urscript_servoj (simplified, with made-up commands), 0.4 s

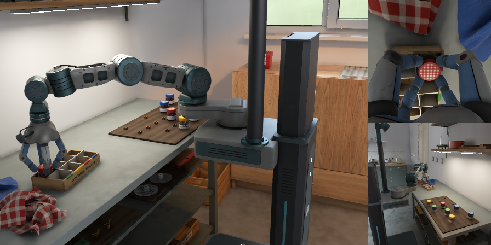R joints -18 -39 67 35 14 75 79, 546 496 68, 8 0 -100, 82 -58 6, 41, tips 0 -31 157, 30 0 157, 0 30 157, -30 0 157. Torso joints 571. Base. Camera -393 1319 592, 43 -84 -32, -90 -44 -3
servoj([-0.3092, -0.6875, 1.1645, 0.6195, 0.2395, 1.3064, 1.3778])
rq_move(190)
set_thumb([0.000, -0.031, 0.157])
set_index([0.030, 0.000, 0.157])
set_middle([0.000, 0.030, 0.157])
set_ring([-0.030, 0.000, 0.157])
set_torso([0.571])
set_base([0.000, 0.000, 0.0000])

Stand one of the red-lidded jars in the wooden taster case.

servoj([-0.3076, -0.6895, 1.1660, 0.6202, 0.2366, 1.3048, 1.3799])
rq_move(171)
set_thumb([0.000, -0.036, 0.157])
set_index([0.034, 0.000, 0.157])
set_middle([0.000, 0.035, 0.157])
set_ring([-0.035, 0.000, 0.157])
set_base([0.000, 0.000, 0.0002])
